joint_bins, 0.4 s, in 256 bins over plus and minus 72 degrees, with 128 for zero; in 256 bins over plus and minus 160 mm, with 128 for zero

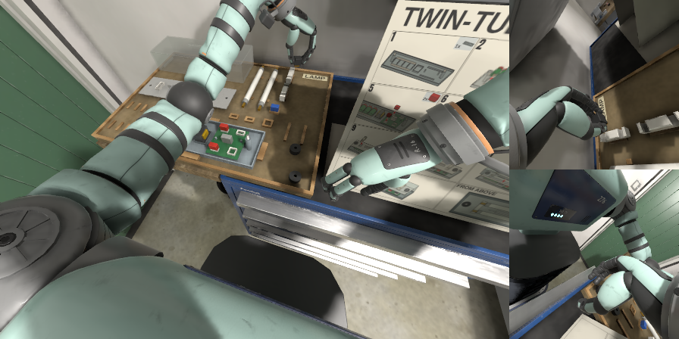R joints 92 72 -56 137 144 -72 -5, 283 -80 1059, 1 0 -100, -34 94 0, 37, tips 13 15 104, 20 64 106, 5 64 105. L joints 82 21 -10 61 95 -116 4, 644 71 1056, 6 1 -100, -40 92 -1, 14, tips 13 -26 104, 20 -52 105, 5 -52 105. Torso joints 215. Base. Head 18 52. Camera 145 22 1320, 45 19 -87, 31 -95 -5

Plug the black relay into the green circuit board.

128 128 128 128 128 128 128 117 128 128 128 128 128 128 128 128 128 128 129 126 128 130 130 128 0 128 128 128 128 128 128 128 128 128 128 128 128 128 128 128
